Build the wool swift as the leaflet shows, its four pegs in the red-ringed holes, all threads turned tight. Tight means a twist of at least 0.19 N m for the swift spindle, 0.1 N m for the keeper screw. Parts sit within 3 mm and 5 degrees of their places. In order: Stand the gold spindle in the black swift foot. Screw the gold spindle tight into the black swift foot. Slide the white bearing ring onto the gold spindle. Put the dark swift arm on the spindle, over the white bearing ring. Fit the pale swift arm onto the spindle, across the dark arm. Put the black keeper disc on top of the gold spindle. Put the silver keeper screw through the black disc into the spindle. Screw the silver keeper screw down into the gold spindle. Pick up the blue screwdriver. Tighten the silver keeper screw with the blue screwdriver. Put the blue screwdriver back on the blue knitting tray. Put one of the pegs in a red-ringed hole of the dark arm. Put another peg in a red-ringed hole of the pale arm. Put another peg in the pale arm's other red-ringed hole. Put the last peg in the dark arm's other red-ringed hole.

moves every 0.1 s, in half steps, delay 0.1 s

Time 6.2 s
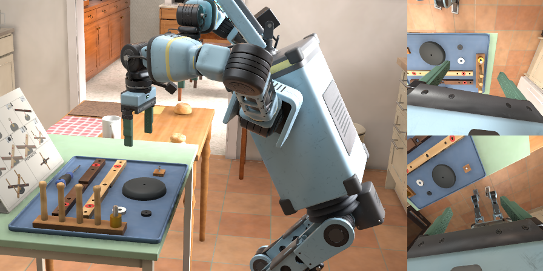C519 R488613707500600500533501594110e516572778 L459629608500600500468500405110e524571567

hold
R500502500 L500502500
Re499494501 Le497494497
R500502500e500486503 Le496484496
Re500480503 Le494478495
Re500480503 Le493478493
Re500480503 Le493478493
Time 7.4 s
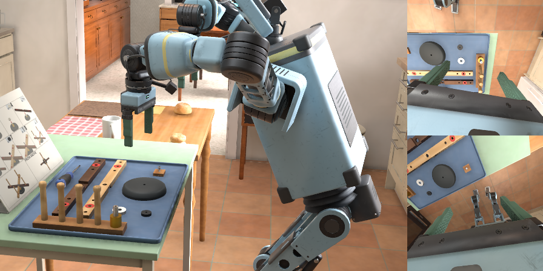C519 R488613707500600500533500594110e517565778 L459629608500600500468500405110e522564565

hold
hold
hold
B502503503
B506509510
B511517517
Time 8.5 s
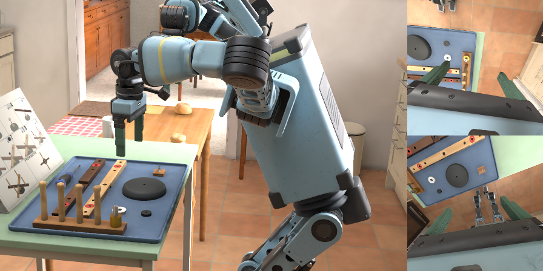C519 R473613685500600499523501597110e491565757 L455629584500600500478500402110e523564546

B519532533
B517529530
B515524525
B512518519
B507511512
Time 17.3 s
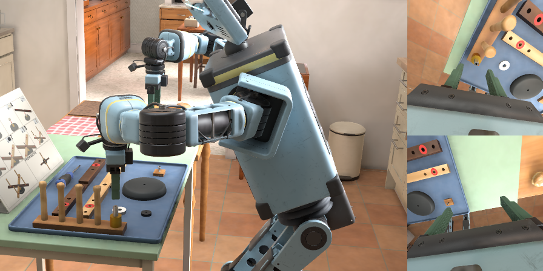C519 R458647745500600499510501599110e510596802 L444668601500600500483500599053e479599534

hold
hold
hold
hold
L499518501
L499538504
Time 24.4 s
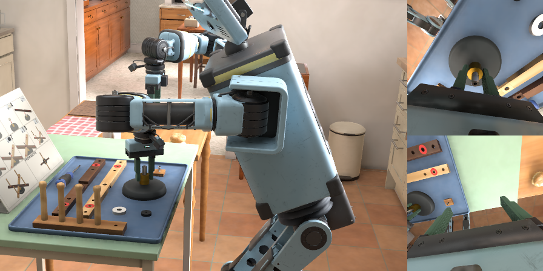C519 R458647745500600499510501599110e510596803 L456684670500600499402500478032e446607597

L501502499500606500500
L501502499500606500500e500492503
L501502499500606500500
L501502499500606500500
L501502499500606500500e500494503
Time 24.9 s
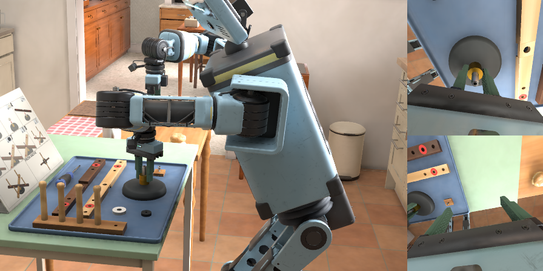C519 R458647746500600499510501599110e510596803 L456684670500600500429500571032e446606597

L501502499500606500500
L501502499500606500500
L501502499500606500500e500494503
L501502499500606500500
L501502499500606500500
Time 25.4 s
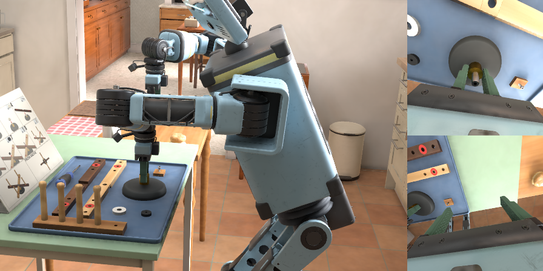C519 R458647745500600499510501599110e510596803 L456684670500600500521500598032e446604597

L501502499500606500500e500494503
L501502499500606500500
L501502499500602500500
L501502499500582500500
L501502499500560500500e500494503
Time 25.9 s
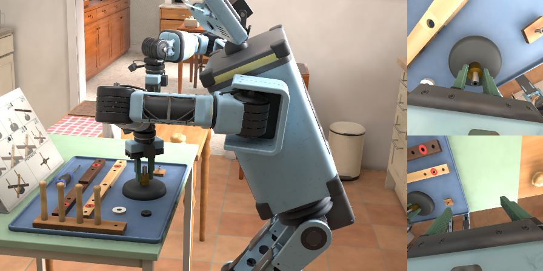C519 R458647745500600499510501599110e510596803 L456684670500600500593500538032e446603598

L501502499500532500500
L501502499500510500500
hold
hold
L501504499500500500512
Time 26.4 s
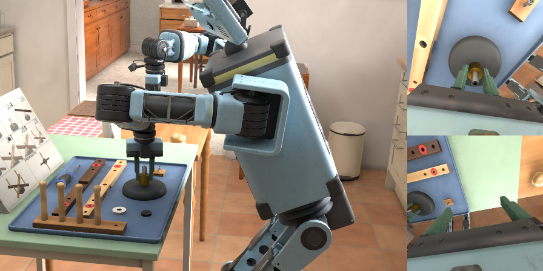C519 R458647745500600499510501599110e510596803 L456684670500600500598500518032e446602598

hold
hold
hold
L500498500500486500500
L499498499500464500500
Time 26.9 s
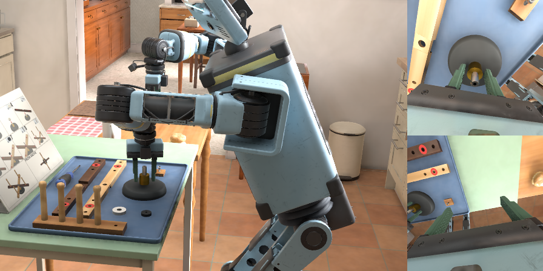C519 R458647745500600499510501599110e510596803 L456685669500600500598500519044e446603598

L500500500500438500500
L500500500500412500500e500502500
L500500500500396500500
L500500500500390500500
L500500500500388500500e500504500
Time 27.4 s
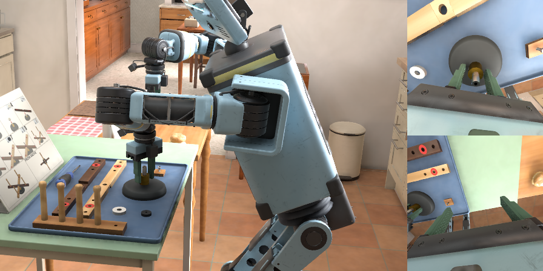C519 R458647745500600499510501599110e510596803 L456685669500600500559500581044e446604597

L500500500500390500500
L500500503500390500500e500502503
L500500500499390499500
L500500500500390500500
L500502500500390500500e500504500
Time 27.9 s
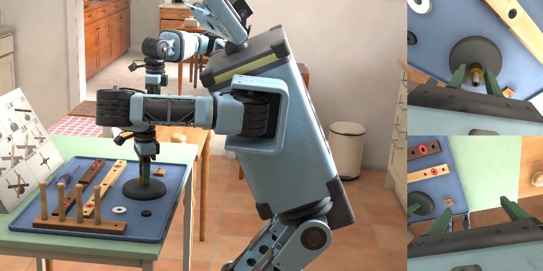C519 R458647745500600499510501599110e510596803 L456685669500600500460501591044e446605597

L500500500500390500500
L499500501500390500500
L500500500500390500500e500506500
L500500500500390500500
L500500500500390500500
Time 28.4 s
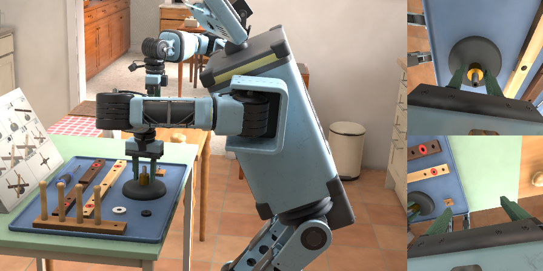C519 R458647745500600499510501599110e510596803 L456685670500600500400500501044e446607597

L500500500500388500500e500506497
L500500500500388500500
L500500500501390499500
L500500500501390499500e501510499
L499500501500390500500
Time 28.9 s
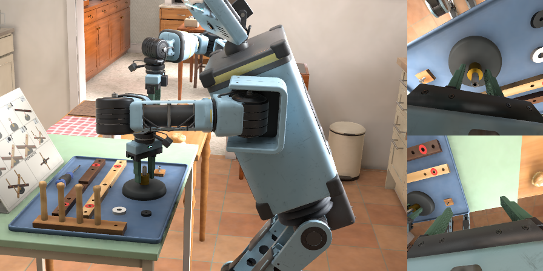C519 R458647745500600499510501599110e510596803 L456685670500600500441500419044e446610596

L499500501500390500500e500504500
L500500500500390500500
L500500500500390500500
L500500500500390500500e500510497
L500500500500402500500
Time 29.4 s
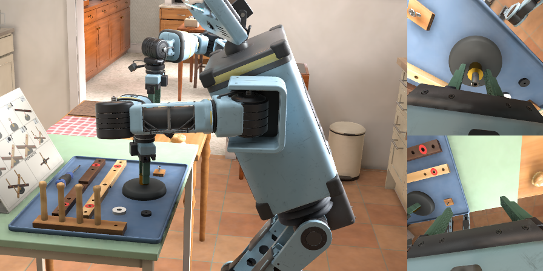C519 R458647745500600499510501599110e510596803 L456685670500600500540500408044e446612596

L500500500500424500500
L500500500500452500500
L500500500500480500500
hold
hold
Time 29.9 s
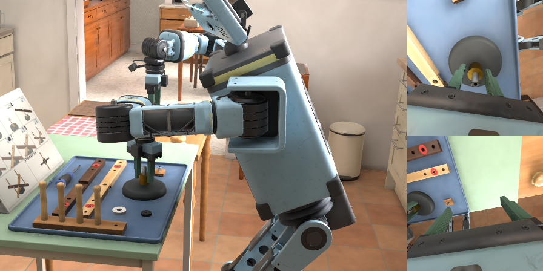C519 R458647745500600499510501599110e510597803 L456685670500600499579500439044e446614595

L500500500500500500460
L500500500500500500460
L500500500500500500460
L499500501500500500468
L499500501500504500500
L499500501500524500500e500492500
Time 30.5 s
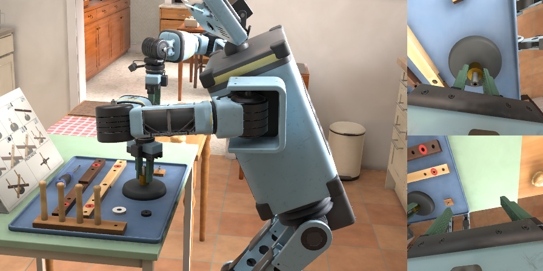C519 R458647745500600499510501599110e510597803 L456685670500600499579499438032e446614595

R500500500 L500500500500548500500
L500500500500576500500
L500500500500600500500e499488501
L500500500500610500500
L500500500500610500500
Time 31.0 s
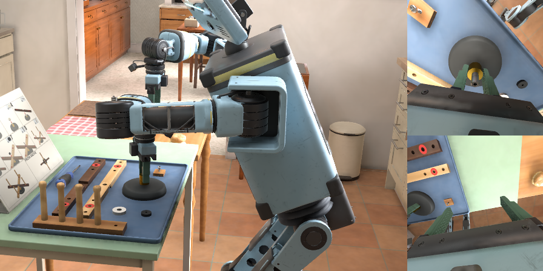C519 R458647745500600499510501599110e510596803 L456685670500600499525499403031e446612596

L500500500500610500500e499486501
L500500500500610500500
L500500500500610500500
L500500500500610500500e500490503
L500500500500612500500
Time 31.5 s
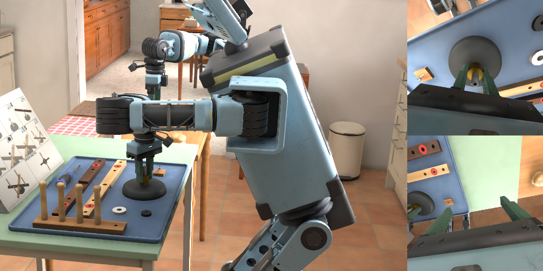C519 R458647745500600499510501599110e510596803 L456685670500600500422500438031e446609596

L500500500500612500500
L500500500500610500500e500490503
L500500500500610500500
L500500500500610500500
L500500500500610500500e499492501
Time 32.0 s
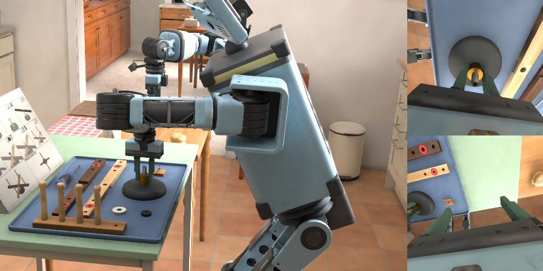C519 R458647745500600499511501599110e510596803 L456685670500600500407500537031e446607597

L500500500500610500500
L500500500500610500500
L500500500500612500500e500492503
L500500500500612500500
L500502500500610500500e500492503
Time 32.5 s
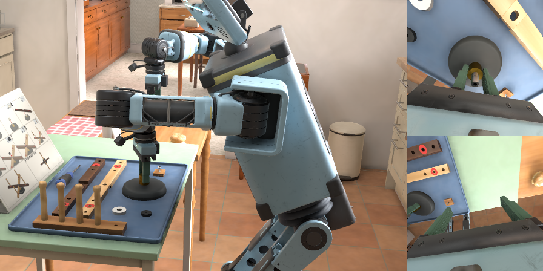C519 R458647745500600499510501599110e510597803 L456685670500600500475500597031e446605597

L500502500500610500500
L500502500500610500500
L500502500500610500500e500494503
L500502500500610500500
L500502500500608500500
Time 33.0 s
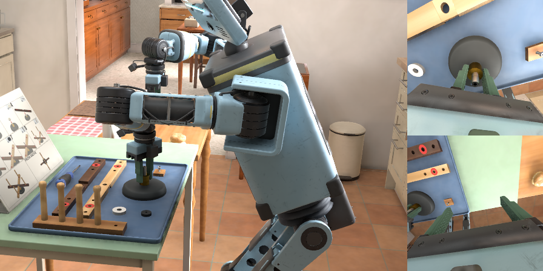C519 R458647745500600499510501599110e510597803 L456685670500600500578500563031e446603598

L500502500500588500500e500496500
L500502500500562500500
L500502500500534500500
hold
hold
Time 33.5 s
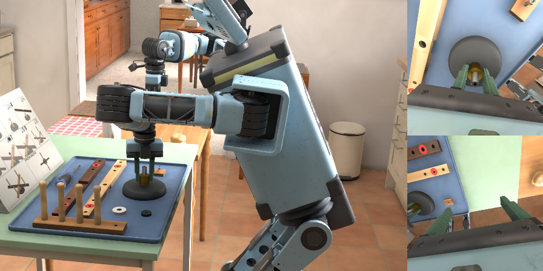C519 R458647745500600499510501599110e510596803 L456685670500600499598500517031e446603598

L500500500500500500512
hold
hold
hold
L500500500500496500500
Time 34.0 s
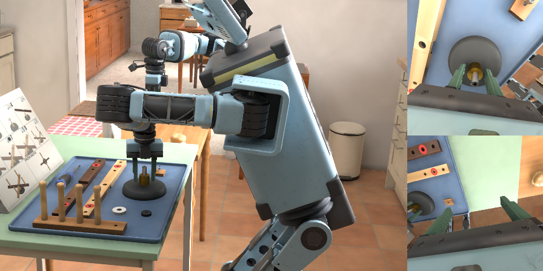C519 R458647745500600499510501599110e510596803 L456685670500600499599500517043e446603598

L500500500500478500500
L500500500500454500500
L500500500500428500500e500500500
L500500500500408500500
L500500500500400500500
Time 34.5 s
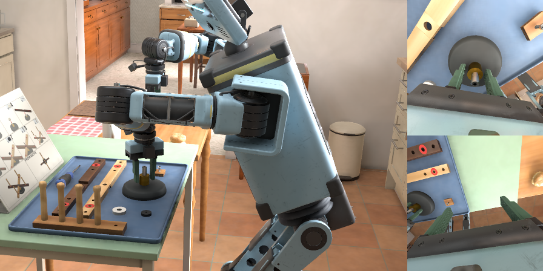C519 R458647745500600499510501599110e510596803 L456685670500600500583500556043e446603598

L500500500500398500500e500502497
L500500500500398500500
L500500500500398500500
L500502500500398500500e500504500
L500500500500398500500
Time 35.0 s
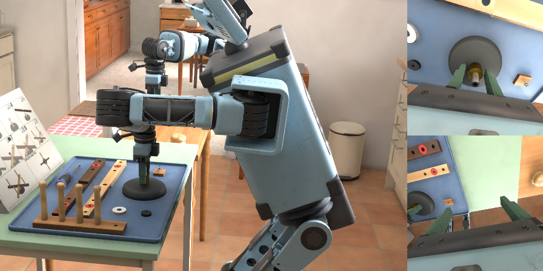C519 R458647745500600499510501599110e510596803 L456685670500600500491500600043e446605597

L500500500500398500500
L500500500500396500500e500504500
L500500500500396500500
L500500500500398500500
L500500500500398500500e500504500
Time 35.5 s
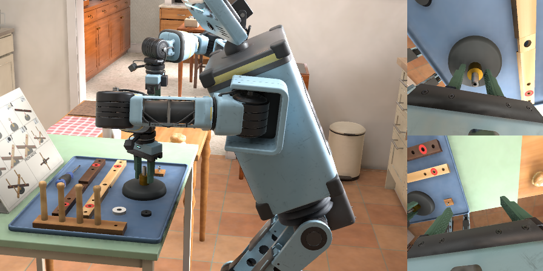C519 R458647745500600499510501599110e510596803 L456685670500600500418500557043e446606597

L500500500500398500500
L500500500500398500500
L500500500501398499500e501506499
L500500500501398499500
L500500500499398499500
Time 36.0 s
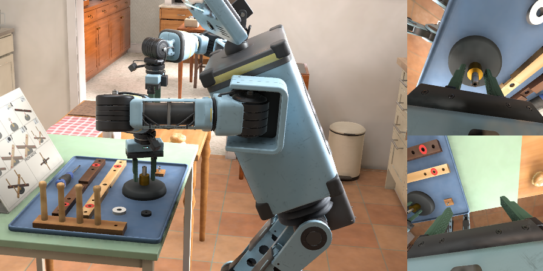C519 R458647745500600499510501599110e510596803 L456685670500600500410500455043e446608596

L500502500499398499500e499508499
L499500501500396500500
L500498500500396500500
L500498500500398500500e501506499
L500502500500398500500
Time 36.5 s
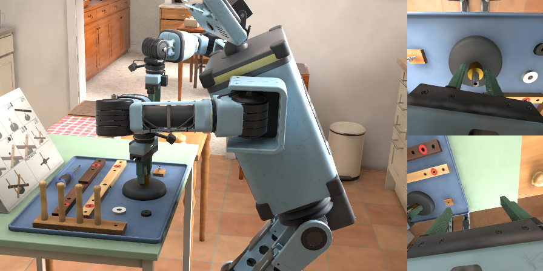C519 R458647745500600499510501599110e510596803 L456685670501600500487500401043e446611596

L500502500500398500500
L500500500500398500500e500508497
L500498500500402500500
L500500500500420500500
L500500500500442500500
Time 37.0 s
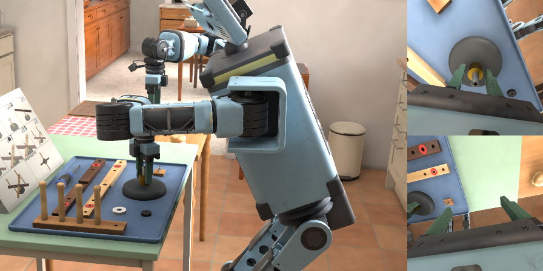C519 R458647745500600499510501599110e510597803 L456685670501600500565499424043e446613595

L500500500500468500500
hold
hold
L500500500500500500460
L500500500500500500460
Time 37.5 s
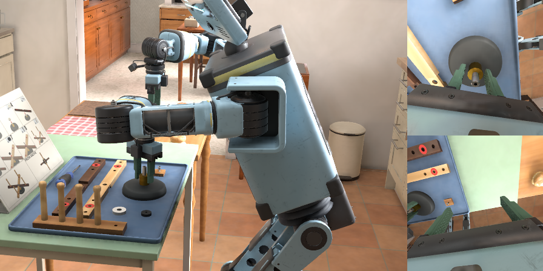C519 R458647745500600499510501599110e510596803 L456685670500600500579499439043e446614595

L500500500500500500460
L499500501500500500469
L499500501500504500500e500492503
L499500501500524500500e499490501
L500500500500548500500
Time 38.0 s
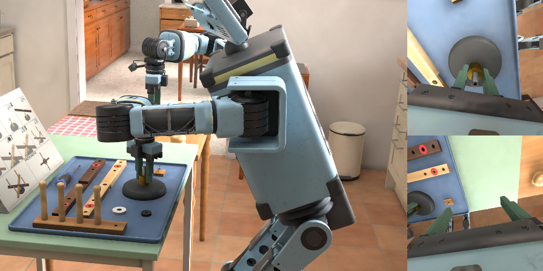C519 R458647745500600499510501599110e510596803 L456685670501600499574499433031e446613595

L500500500500578500500
L500500500500600500500e500488503
L500500500501608501500
L500500500500610500500
L500500500500610500500e499488504
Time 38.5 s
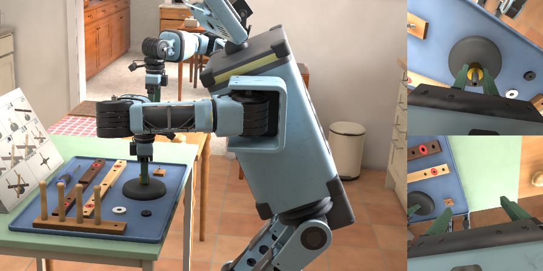C519 R458647745500600499510501599110e510596803 L456685670500600499494499400031e446611596

L500500500500610500500
L500500500500610500500e499488501
L500500500500612500500
L500500500500612500500
L500500500500610500500e500490503
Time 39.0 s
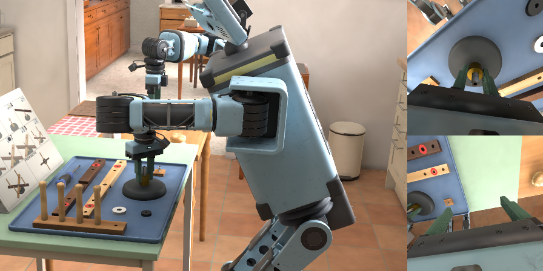C519 R458647745500600499510501599110e510597803 L456685670500600499410500456031e446609597

L500500500500610500500
L500500500500610500500e500490503
L500500500500610500500
L500500500500610500500
L500500500500612500500e500492503
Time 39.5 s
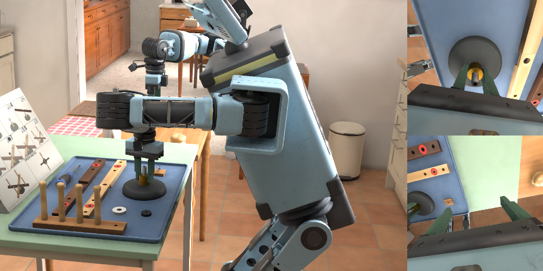C519 R458647745500600499510501599110e510596803 L456685670500600499416500555031e446607597

L500500500500612500500
L500500500500610500500e500492503
L500502500500610500500
L500502500500610500500e500492503
L500502500500610500500
